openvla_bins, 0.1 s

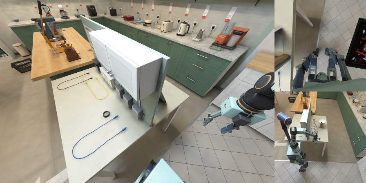R 391 174 461, 0 67 74, 89 34 -31, 72. Base. Head 48 47. Camera 669, 0 -68 -73

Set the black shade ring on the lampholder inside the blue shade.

128 128 128 128 128 128 133 121 129 126 128 128
